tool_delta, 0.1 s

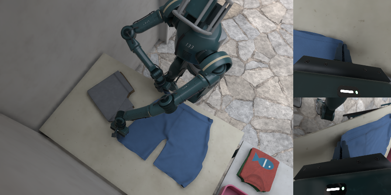R 90 1461 624, 38 87 -31, 73 -49 -48, 3. L -236 1482 339, -18 92 -36, -83 6 56, 3. Base. Camera 1498, -4 92 38, 100 4 0

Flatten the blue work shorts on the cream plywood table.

R500500500500500500497 L499500503500500500502 B500500500
